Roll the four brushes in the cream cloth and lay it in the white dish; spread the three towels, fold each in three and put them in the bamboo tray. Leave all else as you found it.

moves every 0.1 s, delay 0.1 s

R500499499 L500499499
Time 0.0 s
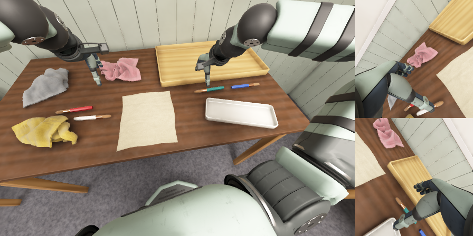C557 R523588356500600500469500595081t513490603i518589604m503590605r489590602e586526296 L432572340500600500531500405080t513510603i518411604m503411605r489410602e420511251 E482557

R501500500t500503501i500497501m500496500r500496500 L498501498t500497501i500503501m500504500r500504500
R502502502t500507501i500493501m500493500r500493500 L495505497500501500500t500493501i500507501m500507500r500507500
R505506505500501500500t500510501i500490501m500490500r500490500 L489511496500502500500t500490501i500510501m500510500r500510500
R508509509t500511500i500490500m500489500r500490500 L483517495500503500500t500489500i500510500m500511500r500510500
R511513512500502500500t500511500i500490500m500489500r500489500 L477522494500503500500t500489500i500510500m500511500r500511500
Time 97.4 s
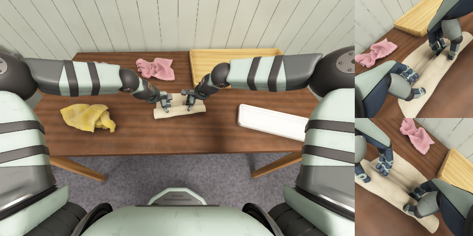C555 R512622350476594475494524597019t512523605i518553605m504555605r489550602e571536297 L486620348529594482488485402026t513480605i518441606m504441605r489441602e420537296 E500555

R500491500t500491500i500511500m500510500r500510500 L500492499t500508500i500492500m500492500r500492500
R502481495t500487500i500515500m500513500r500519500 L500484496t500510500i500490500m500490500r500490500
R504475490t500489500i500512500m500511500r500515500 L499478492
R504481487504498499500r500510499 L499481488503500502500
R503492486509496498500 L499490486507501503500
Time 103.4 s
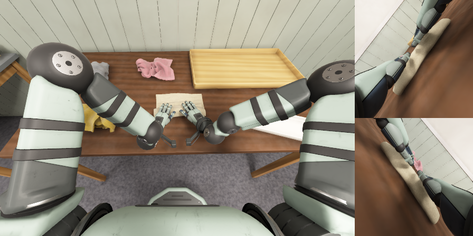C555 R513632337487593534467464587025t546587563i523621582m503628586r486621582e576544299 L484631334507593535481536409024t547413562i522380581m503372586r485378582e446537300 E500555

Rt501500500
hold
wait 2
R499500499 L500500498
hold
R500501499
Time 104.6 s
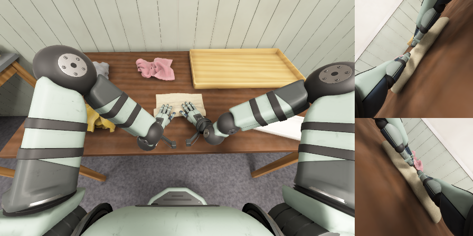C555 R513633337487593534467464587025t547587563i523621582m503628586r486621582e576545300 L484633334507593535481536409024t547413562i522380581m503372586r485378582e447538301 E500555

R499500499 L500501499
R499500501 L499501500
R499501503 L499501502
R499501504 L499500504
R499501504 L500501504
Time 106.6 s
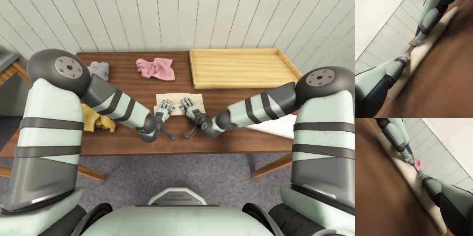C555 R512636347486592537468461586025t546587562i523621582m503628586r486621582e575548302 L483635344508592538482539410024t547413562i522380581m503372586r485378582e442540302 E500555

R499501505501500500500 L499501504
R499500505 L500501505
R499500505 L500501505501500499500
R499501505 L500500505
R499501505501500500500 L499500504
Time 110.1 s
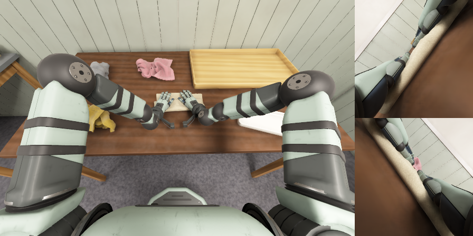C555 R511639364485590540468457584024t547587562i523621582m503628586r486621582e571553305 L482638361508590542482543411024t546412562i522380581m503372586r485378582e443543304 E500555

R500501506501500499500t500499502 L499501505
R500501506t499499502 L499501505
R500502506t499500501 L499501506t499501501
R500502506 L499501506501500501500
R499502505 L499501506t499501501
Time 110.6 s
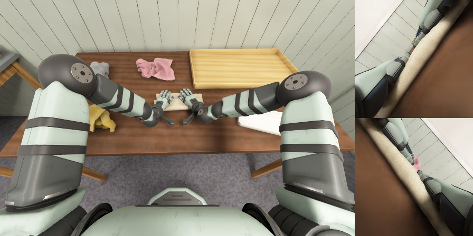C555 R511639367485590541468456584025t547587563i523621582m503628586r486621582e570554306 L482637364509590542482543412024t546413562i522380581m503372586r485378582e443544304 E500555

R499502505 L500501505t499500501
R500501504t500499501 L500501504t498500501
R500501503 L500501503t498500501
R500501501500500500500 Lt496499501
Lt498500500
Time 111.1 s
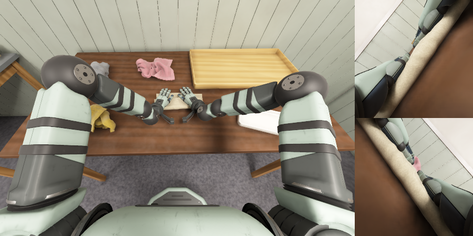C555 R510639370486590541468456584025t546587563i523621582m503628586r486621582e569554306 L481637367508590543482544412024t544413563i522380581m503372586r485378582e443544304 E500555

hold
Lt499500500
Lt498499501
hold
Rt501500501
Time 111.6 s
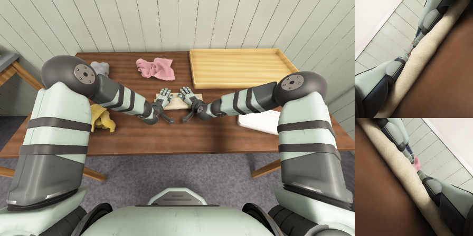C555 R510639370485590541468456584025t546587563i523621582m503628586r486621582e569554306 L481637367508590543481544412023t542412562i522380581m503372586r485378582e443544304 E500555

Lt500501500
Lt501501500
hold
Lt499500501
hold
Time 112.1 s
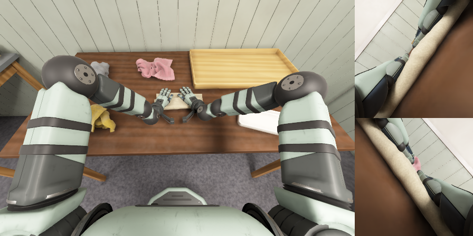C555 R510639370485590541468456584025t547587563i523621582m503628586r486621582e569554306 L481638367508590543481544412023t542412562i522380581m503372586r485378582e443544304 E500555

Lt498500501
Lt499500501
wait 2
Lt500501500
L499501499
R499501499 L498500499
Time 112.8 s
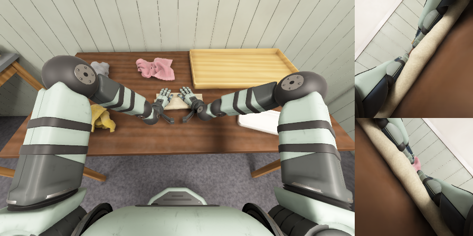C555 R510639370485590541468456584025t547587563i523621582m503628586r486621582e569554306 L481638367508590543481544412023t542412562i522380581m503372586r485378582e443544304 E500555

R498501499 L497500499t499500501
R496501498 L495501499
R493501498 L493500499
R491501498 L491500499
R490501498 L490500499
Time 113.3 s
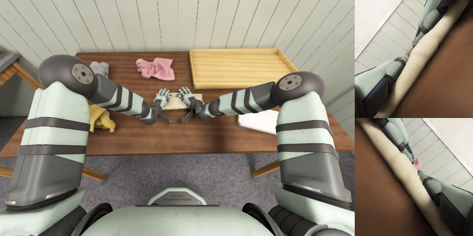C555 R508639370485590541468456584025t547587563i523621582m503628586r486621582e568554306 L479637367508590543481544412023t542412562i522380581m503372586r485378582e442544304 E500555

R490501498 L489500499
R490501499t499500500 L489500499
R490501499t500501500 L489500499
R490501498 L490500498
R490501498 L492500498
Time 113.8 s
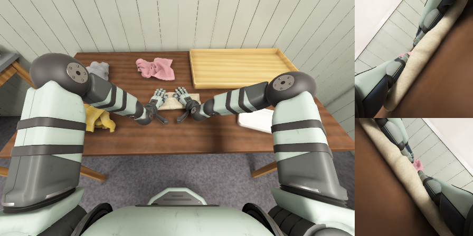C555 R503639369485590541468456584024t546588562i523621582m503628586r486621582e564555307 L474638366508590543482544412023t542412562i522380581m503372586r485378582e440543303 E500555

R492500498t496501501 L493500499
R494501498t496501501 L494500499t499500500
R497501499t501499501
Rt503499501
L499500500
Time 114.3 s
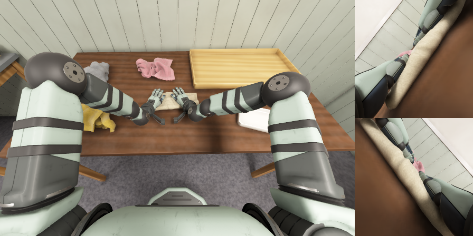C555 R501639369485590541468456584024t544588562i523621582m503628586r486621582e562556308 L472638366508590543481544412023t541412562i522380581m503372586r485378582e439542303 E500555

Rt503498501
hold
hold
hold
R499498499t502499500 L500497499
R499495499 L500494499
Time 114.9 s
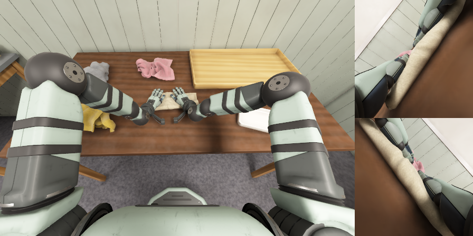C555 R501639369485590541468456584025t546587562i523621582m503628586r486621582e562556307 L471638366508590543481544412023t541412562i522380581m503372586r485378582e439542303 E500555

R500491498 L500490499
R500487497 L501488497t503500500
R501488489t499501500 L501489489t504500500
R501492481 L502492482
R502496475 L502496476t503501500
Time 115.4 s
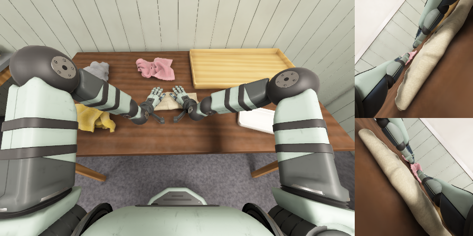C555 R501634366486590541468456584025t548587562i523621582m503628586r486621582e563552306 L471633363508590543481543412023t544412562i522380581m503372586r485378582e438538301 E500555

R502498473 L502498473
R502500474 L502500473
R502501476 L502501475
R502502479 L502502478
R501503482 L501502482
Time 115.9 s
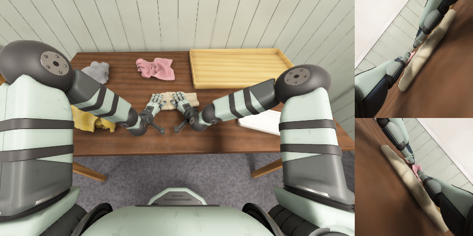C555 R502634353486590541468456584025t547587562i523621582m503628586r486621582e566549305 L473633350508590543481544412024t547413562i522380581m503372586r485378582e438535299 E500555

R501502486e503505501 L501502487
R501501491 L501502491
hold
hold
R499500499
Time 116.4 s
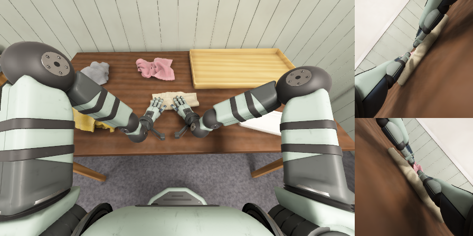C555 R502635349486590541468456584025t547587562i523621582m503628586r486621582e567550305 L473634346508590543481544412024t547413562i522380581m503372586r485378582e438536299 E500555

hold
R500500499
R502501499 L502501499
R504503500 L504503499
R505504500 L505505500
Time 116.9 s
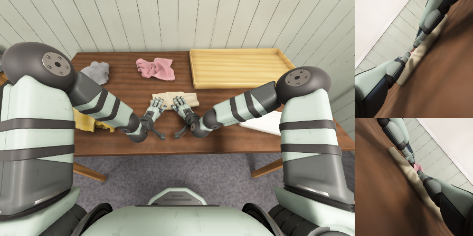C555 R503636348486590541468456584025t547587562i523621582m503628586r486621582e567551305 L473634346508590543481544412024t547413562i522380581m503372586r485378582e438536300 E500555

R505505500 L505505500
R505505500 L506504500
R504504499 L505504499
R502502499
L501500499
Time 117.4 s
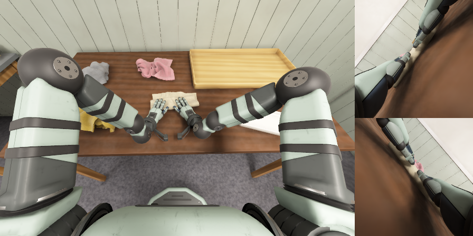C555 R505638349486590541468456584025t547587562i523621582m503628586r486621582e567551305 L476637346508590543481544412024t547413562i522380581m503372586r485378582e439540302 E500555

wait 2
L500500499
R500500499
R500501499 L500501499
hold
R500501499i500500499
hold
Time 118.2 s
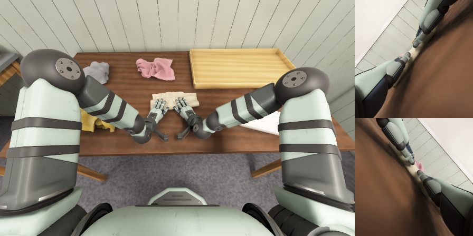C555 R505639349485590542468456584025t547587562i523621581m503629585r486622581e567551305 L476637346508590543481544412024t547413562i522380581m503371585r485378582e439540302 E500555

R500501501 L500501501m501500501
R500501505i499500499r499500501 L500501504
R499501507i499500499 L499501507i500500501
R499501508i499500498 L499500509
R499501509i500499498r500499500 L499500509
R499501509 L499500508
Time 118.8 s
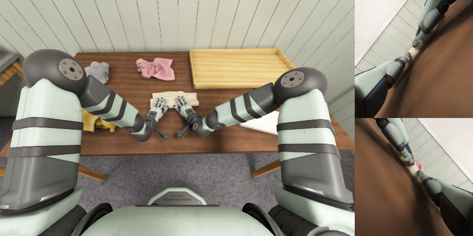C555 R505639352485590542468455584025t547587562i522621581m503629585r485622582e566552306 L476638349508590543481544412025t547413562i523379580m504370585r485378582e440540302 E500555

R499501509500500500500i500500497 L499501508
R499501508m501499501r501499500 L498501508500500500500m499501501
R499501508i501502499 L498501508i500502502
R499501508i501502500m501498502r501499499 L499500508m499502500
R499501508r500499499 L499501509
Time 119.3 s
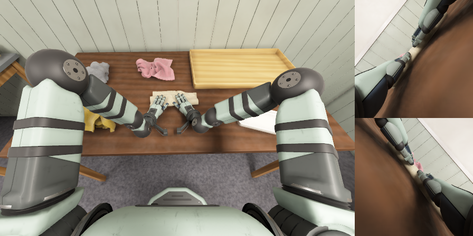C555 R504639357485589543468455583026t547587562i522622578m504630584r485621583e565552306 L475638353508589544481545412025t547413562i523379580m504370585r485378582e441540302 E500555

R499501508i500498504r500499499 L499501509m499502501
R498501508m500499502r500499499 L498501508m499503503
R498501508m500499502r500499498 L498501508m499504504
R499501508t499500501i500500499m500500501 L498501508m499504505
R499501508m500500499r500501495 L499501508
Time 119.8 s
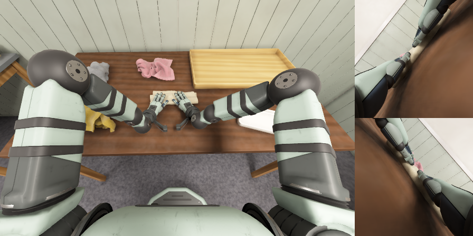C555 R503639361485589543468455583025t547588562i523621581m504629586r485622583e564553307 L474638358508589544481545413024t547413562i523379581m504371584r485378581e441541303 E500555

R499501508r500503495 L499501508i499501502m499504505
R499500508500500500500t501499501r500503498 L498501508m500502503
R499501508m500499500r500500503 L498501508500500500500i499502502
R499501509m500500499 L498501508i499501501m500500501
R498501508t500499500i500501497m500500499 L498501508
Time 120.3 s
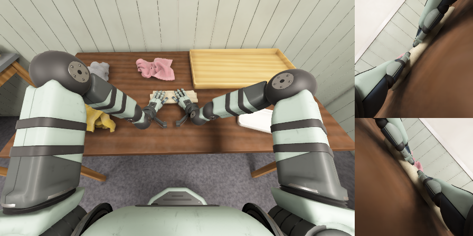C555 R503639366485589543468454583024t547587563i523620582m504628587r485624578e563554307 L474638363508589544481545413024t547413562i523379581m503373587r485378581e442542303 E500555

R498501508i500501497m499500498 L499501508t499500501i499502502m500499499
R499501508t499500500i500501497m499500498 L499501508
R499501508i500501496m500500497 L499501508i500502502m501499498
R499501508500500499500i500502495 L498501509
R499500508i500501497m500502496 L498501508t500501501
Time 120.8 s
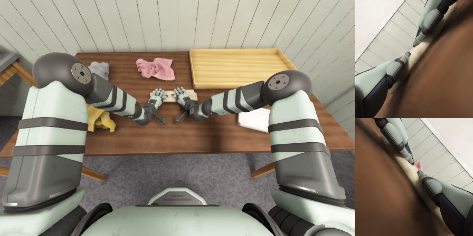C555 R502639370485589543468455583024t546587562i523621581m503627588r485622581e562555308 L473638367509589544482545413024t547413562i522380582m503372587r485378581e442543304 E500555

R499500508t501500501i500499502m500503498 L498500508500500501500
R498500508i500500501m500502500 L499500507t499500501
R498500508i500499503 L499501508t499500501i500499499
R499501509m500499501 L499501509
R499501509m500500499 L499501508
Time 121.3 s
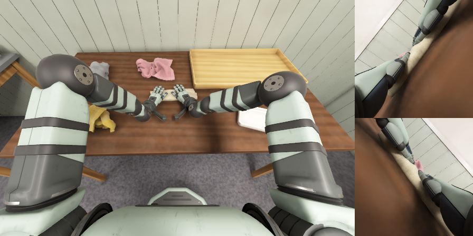C555 R502639375485589543468455583026t547587562i523622580m503630585r485622581e560556308 L473638372508589544481545413024t547413562i522381583m504371585r485378581e442544304 E500555

R499501508501501500500i500499500m500500499 L499501508
R499500508i500501499m501500500 L499500508
R499500508m500500501 L499500508
R499501509i500501498 L499501509501499500500
R499501508i500501499 L499501509
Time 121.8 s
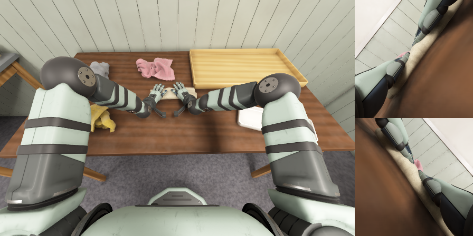C555 R501639380485589544469454583025t547587562i523621581m504630585r485622581e558558309 L472638377508589544481545413024t547413563i522380582m504371585r485378581e442546305 E500555

R499501508i500499500m500500499 L499501508
R499501508m500501498 L498500508
R499500508i500499501 L498500508
R499500509m500501498 L499501508
R499501509 L499501508
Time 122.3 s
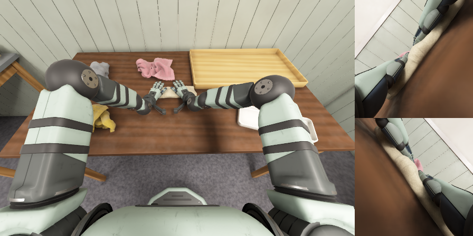C555 R501639384485589543469454583024t547587562i522620581m504628587r485622581e557559309 L471637381508589545482546413024t547413563i522380582m504371585r485378581e442547305 E500555

R499501508 L499501509
R499500506 L499500507
Rm500502497
Lt499500500
hold
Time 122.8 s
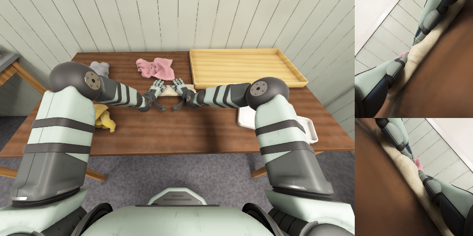C555 R500639388486589544469454583024t547587562i522620582m504627588r485622581e555561309 L471637385508589545482546413024t546413563i522380582m504371585r485378581e443549306 E500555

Lt500500499
hold
hold
R500498500 L500497499t502500500
R500495500 L500492499
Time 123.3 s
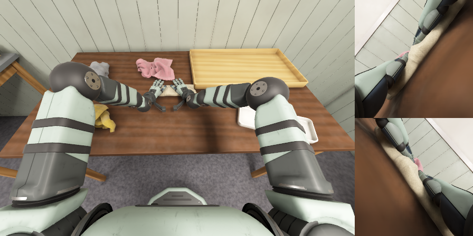C555 R500639388485589544469454583023t547587562i522620582m504627589r485622581e555561309 L471637385508589545482546413024t545412562i522380582m504371585r485378581e443549306 E500555

R500489499 L500485500
R500484498501500500500 L499478499
R501479498 L496474496t499500500
R501477498 L492473494
R499475498 L485476491
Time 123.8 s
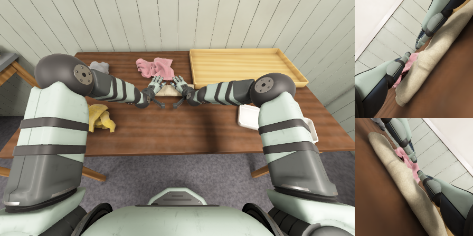C555 R500633387486589544469454583024t547587563i522620582m504627589r485622581e556556308 L470629384508589545482546413024t547413562i522380582m504371585r485378581e441542303 E500555

R498475497 L479478488
R497477497 L476479485
R497480497499500500500 L476480484499500500500
R497483498497502500500 L478482485497498501500
R497485499494504499500 L479483485494497501500
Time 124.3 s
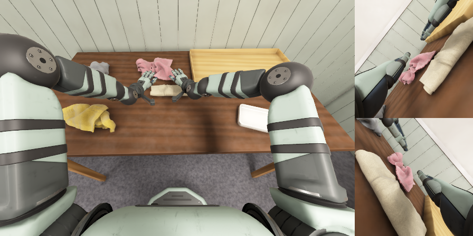C555 R499621386486589544469454583024t547587563i522620582m504627589r485622581e557548306 L460618378508589545482545413024t546413562i522380582m504371585r485378581e434531295 E500555

R496488499492505499500 L479483485493496501500
R494489498492506499500 L479483484492496500500
R493489498492506498500 L479483484492496500500
R493489499492506498500 L479484483493496501500
R493490499492505499500 L478484482493496501500
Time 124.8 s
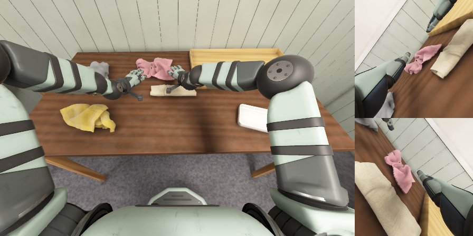C555 R497615386491594533476466591024t547587563i522620582m504627589r485622581e552544304 L449610369505594534488534407024t546413562i522380582m504371585r485378581e429521285 E500555

R492491498492505499500 L478485481492496501500
R492492498493506498500 L479486481492496501500
R491493498493506498500 L479487481493496501500
R490494498492505499500 L478488480493496501500
R490495498492505499500 L478489479493496501500
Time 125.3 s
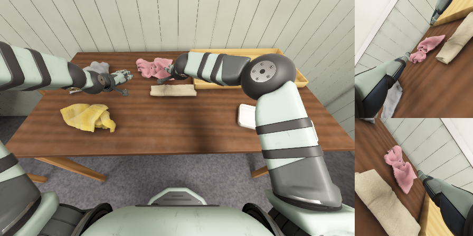C555 R492611385497598520484480597024t547587563i522620582m504627589r485622581e542543303 L437603360501598521494521402024t546413562i522380582m504371585r485378581e425513274 E500555

R492497499493505499500 L480490480493497500500
R493498498494504499500 L483492482494497500500
R495499498496503499500 L488495488496498501500
R497499498498502499500 L494497492498499501500
L498498496
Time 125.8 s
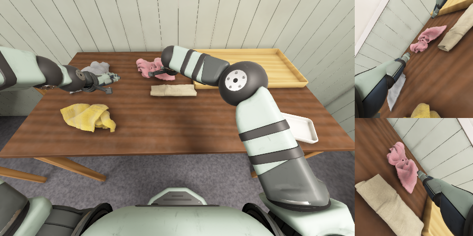C555 R488610385499600508492492599024t547587563i522620582m504627589r485622581e531546302 L428599350500599511500511401024t546413562i522380582m504371585r485378581e423509266 E500555

hold
hold
L501499499
hold
R502499499
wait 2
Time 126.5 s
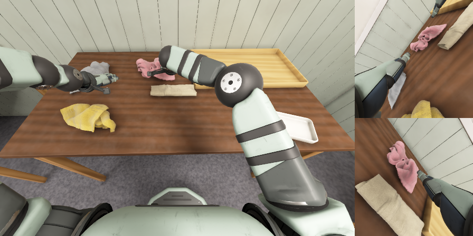C555 R488610385500600508493492599024t547587563i522620582m504627589r485622581e530547302 L427598349500600510500510400024t546413562i522380582m504371585r485378581e422509265 E500555

hold
Rt503499500i500499501m500502497
Rt516484509i498492508m500498501r500498502
Rt518460525i497483516m500487510r501491509
Rt500436537i496477518m500475514r503482514
Rt463424534i497478514m500469511r503478515
Rt451439518i498484508
